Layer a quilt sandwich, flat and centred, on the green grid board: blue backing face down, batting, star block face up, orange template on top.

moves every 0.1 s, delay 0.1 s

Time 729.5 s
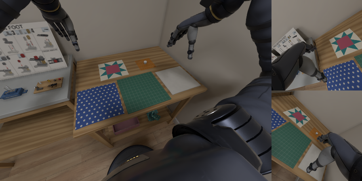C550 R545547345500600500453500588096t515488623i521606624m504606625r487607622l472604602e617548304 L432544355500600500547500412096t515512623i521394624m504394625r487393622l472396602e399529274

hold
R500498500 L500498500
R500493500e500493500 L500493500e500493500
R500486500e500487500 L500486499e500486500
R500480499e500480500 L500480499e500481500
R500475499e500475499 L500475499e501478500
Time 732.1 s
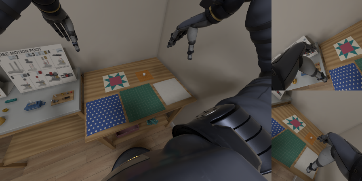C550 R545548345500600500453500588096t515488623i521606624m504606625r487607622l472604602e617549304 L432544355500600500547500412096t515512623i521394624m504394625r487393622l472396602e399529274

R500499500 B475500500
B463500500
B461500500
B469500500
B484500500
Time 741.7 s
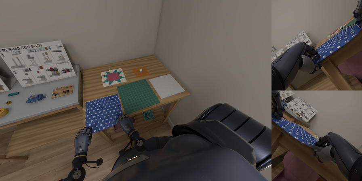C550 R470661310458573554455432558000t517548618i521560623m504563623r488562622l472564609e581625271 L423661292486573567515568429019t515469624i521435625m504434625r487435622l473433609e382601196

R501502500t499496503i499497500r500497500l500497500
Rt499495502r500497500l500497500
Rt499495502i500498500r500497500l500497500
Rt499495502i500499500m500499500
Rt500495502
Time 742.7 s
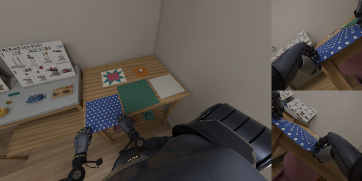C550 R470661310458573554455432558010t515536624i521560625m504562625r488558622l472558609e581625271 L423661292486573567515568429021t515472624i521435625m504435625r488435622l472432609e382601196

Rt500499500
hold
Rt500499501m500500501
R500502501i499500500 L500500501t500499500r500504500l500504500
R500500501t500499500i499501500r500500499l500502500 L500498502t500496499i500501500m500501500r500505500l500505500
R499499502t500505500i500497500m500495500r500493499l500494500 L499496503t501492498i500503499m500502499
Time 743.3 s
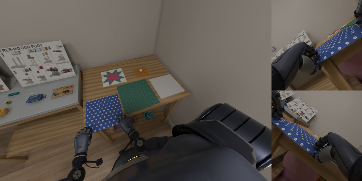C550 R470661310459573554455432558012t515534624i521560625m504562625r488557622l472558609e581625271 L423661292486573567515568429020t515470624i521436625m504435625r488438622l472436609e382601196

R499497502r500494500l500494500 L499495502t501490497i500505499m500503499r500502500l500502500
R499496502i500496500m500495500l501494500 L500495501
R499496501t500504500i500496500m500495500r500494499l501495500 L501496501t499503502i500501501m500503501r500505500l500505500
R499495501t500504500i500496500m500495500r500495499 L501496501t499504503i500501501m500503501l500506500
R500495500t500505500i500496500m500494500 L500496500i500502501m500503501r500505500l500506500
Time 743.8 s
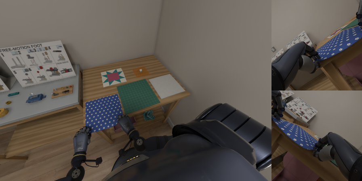C550 R470659311459574554455432558000t515540625i521555625m504554626r488548622l472550610e581625271 L423658293486573567515568429011t515465624i521440625m504440625r488443622l472442609e381600196

R500494501499500500500t500506500i500495500m500494500 L499494501499500500500t500498501i500504500m500505500r500505500l501506500
R499489503497500498500t500507499i500494499m500493499 L498489503496500499500t500496500i500505500m500505500r500505500l501506500
R498483507494501497500t500503499i500493499 L497485506493499497500t500495500i500505500m500505500r500505500l500506500
R498488507494501498500t500505498i499496499m500498499 L497488506494499498500t500495500i500505500m500505500r500505500
R499495503t500511497i499494498m501497498 Lt500495500i500505500m500505500
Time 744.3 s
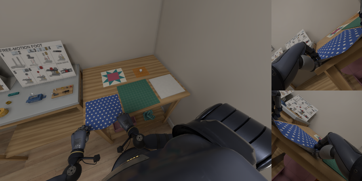C550 R469653313461578549454438563000t516539626i522552626m504548626r488547621l473549610e580625272 L421653295487578561517562424000t515461625i521446626m504447626r487451622l472450610e379597196

Rt500516495i499493497m501497498 Lt500495500i500505500m500505500
Rt501517494i499492497m500496498 Lt500493500i500507499m500505500
L500500500t500492499
R500500500 Lt500493497m500503498
Rm501496498 Lt501486496i499508497m500505497
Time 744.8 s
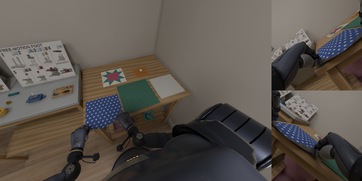C550 R469653313462578549454438563000t516541625i521553626m503548626r488547621l473549610e581625272 L421653295487578561517562423000t515461626i522449626m504451627r488453622l472451610e379597196

Lt502482494i499511496m500506497
hold
hold
hold
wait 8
R497492507495502499500 L497492507496499498500
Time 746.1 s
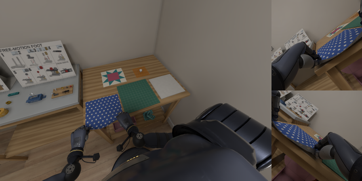C550 R469653313461578549454438563000t516541625i521553626m504549626r488547621l473549610e581625272 L421653295487578561517562424000t515460626i523449626m503452626r488453622l472451610e379597196

R495483515491503498500 L494483514492498496500
R492475521487504498500 L492475521488498494500
R491470525484504498500 L491470525486498493500
R490466526482504498500e471502534 L490465528485499492500
R490463526481504497500 L490463527485499491500e485473531
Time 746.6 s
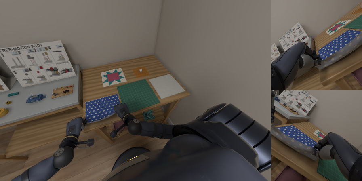C550 R465640324467590530457458580000t516541625i521553626m504549626r488547621l473549610e571627283 L417640306495591542526542413000t515460626i523449626m503452626r488453622l472451610e373589205

R491457524483503498500 L491457525486498492500
R492451521485503499500 L492452521487498493500
R494448516487503499500 L494448516489499494500
R495446512489502499500e455487533 L495446512491499494500
R496446511491502499500e455482534 L496446511492498495500
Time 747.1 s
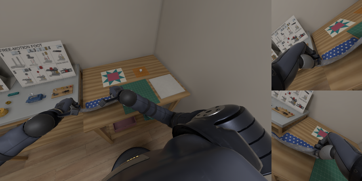C550 R462614333470595506461482590000t516541625i521553626m504549626r488547621l473549610e548624302 L413614315505597522532519407000t515459626i523449626m503452626r488453622l472451610e367574219

R499447512492502499500e462474539 L499448511492498495500
R509452514492500499500e479470540 L511452510493497496500
R520458516492498500500t500515495e499469537 L524458508494495496500
R534474515495495500500e531474530 L540473503496492497500e511487546
R543489514498492500500e560478522 L551489499498491499500e518494551
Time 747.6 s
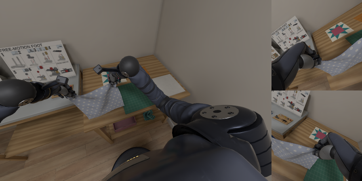C550 R469591340471596493459494591000t516542625i521554626m504549626r488547621l473549610e544609321 L423591319512599511541506409000t515459626i523449626m503452626r488453622l472451610e370563237

R547499512499491500500e577478512 L556499497499491500500e524500554
R547503511499491500500e576480499 L555503497499490500500e530502555
R544504510499491500500 L552504497500491500500e534494552
R540503509500491500500 L548503497500492500500e532480546
R532503508500493500500 L538503497500493500500e528475536
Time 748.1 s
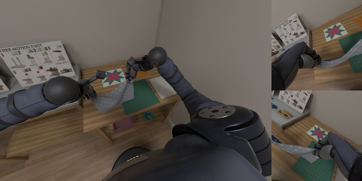C550 R493591346473595488445495583000t516542625i521554626m504549626r488547621l473549610e578601319 L451591318510599513555505417000t515459626i523449626m503452626r488453622l472451610e385559264

R524502506500495500500 L528502497500495500500e522479525
R513501503 L515501499e513489513
hold
hold
hold
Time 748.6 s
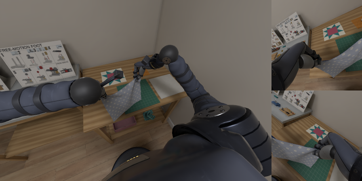C550 R500592347473595487441495580000t516542625i521554626m504549626r488547621l473549610e585600316 L459592317509599513559505419000t515459626i523449626m503452626r488453622l472451610e391553271

hold
hold
hold
hold
hold
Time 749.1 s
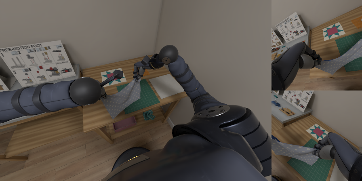C550 R500592347473595486441495581000t516542625i521554626m504549626r488547621l473549610e585600316 L459592317509599513559505419000t515459626i523449626m503452626r488453622l472451610e391554271

hold
B500500494
B499500480
R501500500 B497500461
B496500447
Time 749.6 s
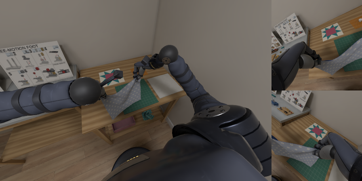C550 R500592347474596486441495581000t516542625i521554626m504549626r488547621l473549610e586600316 L459592317510599513559505419000t515459626i523449626m503452626r488453622l472451610e392554271

L503499500 B496500438
R502499500 B496500436
L500500500 B496500441
B496500451
R499500499 B497500466
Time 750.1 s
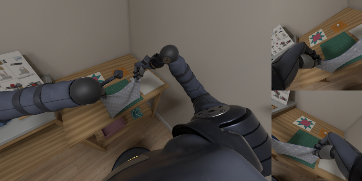C550 R500592347473595486441495581000t516542625i521554626m504549626r488547621l473549610e585600316 L459592317509599513559505419000t515459626i523450626m503452626r488453622l472451610e391554271

B499500483
R497500500 L498500499
hold
hold
hold
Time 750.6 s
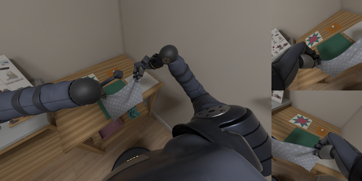C550 R500592347474595486441495581000t516542625i521554626m504549626r488547621l473549610e585600316 L459592317509599513559505419000t515459626i523450626m503452626r488453622l472451610e391554271

hold
hold
hold
hold
hold
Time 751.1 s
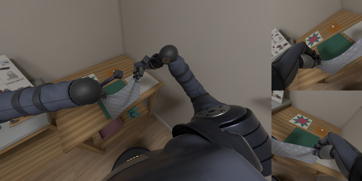C550 R500592347473595486441495581000t516542625i521554626m504549626r488547621l473549610e585600316 L459592317509599513559505419000t515459626i523450626m503452626r488453622l472451610e391554271

hold
hold
hold
hold
hold
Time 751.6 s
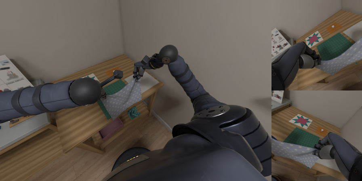C550 R500592347473595487441495581000t516542625i521554626m504549626r488547621l473549610e585600316 L459592317509599513559505419000t515459626i523450626m503452626r488453622l472451610e391554271

hold
hold
hold
hold
hold
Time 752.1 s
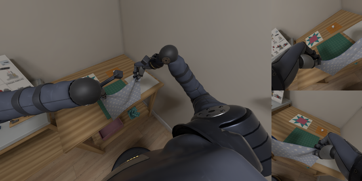C550 R500592347473595487441495581000t516542625i521554626m504549626r488547621l473549610e585600316 L459592317509599513559505419000t515459626i523450626m503452626r488453622l472451610e391554271

hold
hold
R495506509500499500500 L495499506500498500500e499491499
R489512518500497500500 L490500513500497500500e497485497
R486518521 L486508518e495493495
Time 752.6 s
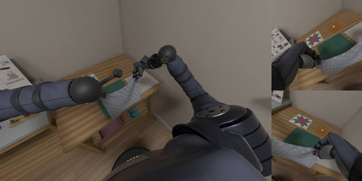C550 R498594351474595486439495579000t516542625i521554626m504549626r488547621l473549610e583601317 L457592320509599513561505421000t515459626i523450626m503452626r488453622l472451610e390550271

R485521521500499500500 L485518519500499500500e493505495
R485524519 L484524519
R485524519 L484525520
R483526521500500500500 L482527523499500499500
R481528524 L479531525
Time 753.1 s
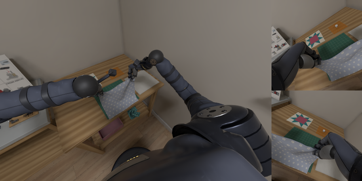C550 R489607362474595485438496579000t516542625i521554626m504549626r488547621l473549610e576605317 L448603331509599512562504421000t515459626i523450626m503452626r488453622l472451610e387556268

R479529526499500499500 L477532527
R479530526 L478532528500500499500
R479530526 L478532528499500499500
R480530526500501500500 L478533528499500499500
R480529526499501499500 L478533528
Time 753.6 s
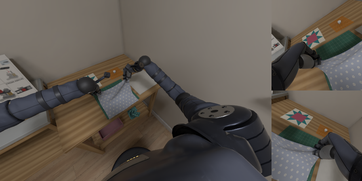C550 R478623376476595483438498579000t516542625i521554626m504549626r488547621l473549610e564608320 L436621346511599510562501421000t515459626i523450626m503452626r488453622l472451610e387565266

R480529526 L478532528500500499500
R481529524500500499500 L480532526499500499500
R482530522499500499500 L482532523499500499500e511512506
R484530520499501499500 L485531521499500498500e512511507
R486529518499501499500 L485531519499500498500
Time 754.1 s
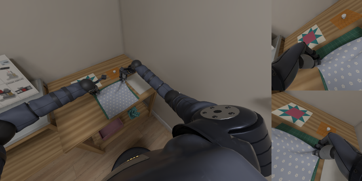C550 R469640389478595480438502579000t516542625i521554627m504549626r488547621l473549610e549607323 L425639359513599507561498421000t515459626i523450626m503452626r488453622l472451610e393573269

R487527516499500499500 L487530517499500499500
R488524515499500499500 L489526516499500499500
R490518513 L490518515
R491512512500501499500 L490512513
R490507512 L491507512
